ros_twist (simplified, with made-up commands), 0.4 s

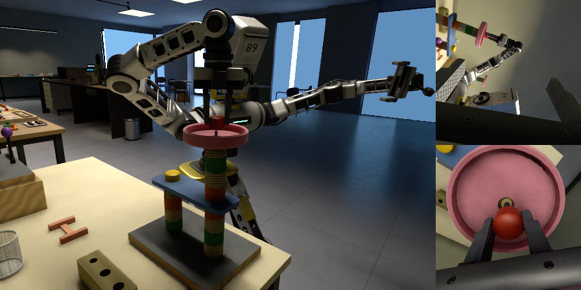R 367 -304 412, 1 -1 -100, 53 85 0, 37. L 480 343 499, -1 -100 2, 14 2 99, 110. Base. Camera 873 -683 533, -77 58 -28, 60 80 2

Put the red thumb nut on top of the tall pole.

right_twist: {linear: {x: -0.014, y: 0.010, z: -0.022}, angular: {x: 0.00, y: 0.00, z: 0.00}}
right_gripper: {position: 0.027}
left_twist: {linear: {x: 0.000, y: 0.000, z: 0.000}, angular: {x: 0.00, y: 0.00, z: 0.00}}
left_gripper: {position: 0.110}
cmd_vel: {linear: {x: 0.000, y: 0.000}, angular: {z: 0.000}}
